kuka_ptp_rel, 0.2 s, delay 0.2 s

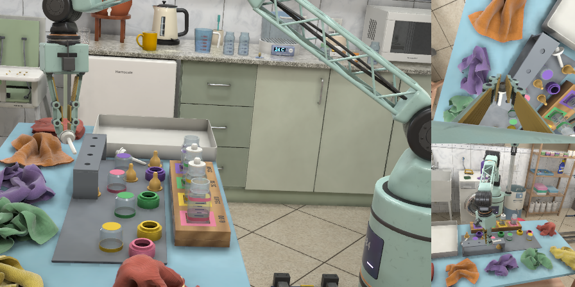R joints 16 54 58 7 72 51, 982 -224 152, -4 14 -99, -93 -36 -1, 15. Torso joints 30. Base. Camera 732 1453 683, -10 -95 -31, -99 8 8

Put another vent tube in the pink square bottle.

PTP_REL {A1 -3.32, A2 -5.10, A3 9.05, A4 -6.83, A5 -6.72, A6 7.19}
GRIP(10.9)
